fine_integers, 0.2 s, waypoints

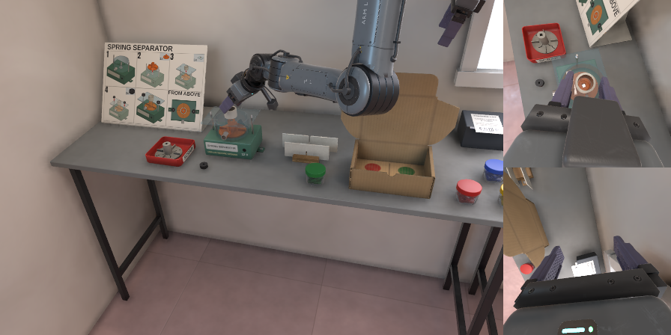R 304 -57 335, 28 19 -94, 89 -43 17, 94. L 362 555 159, 51 49 -71, 70 -72 0, 50. Base. Camera -763 559 697, 82 -4 -57, -9 -99 -7
30378,-5663,33541,-25900,-16704,-5412,9400,36223,55530,15903,-24724,-10039,-10178,4989,0,0,0

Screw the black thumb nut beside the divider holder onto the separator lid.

30389,-5662,33543,-25902,-16704,-5415,9400,36276,52178,17785,-25931,-9436,-9114,4990,-5,9,0
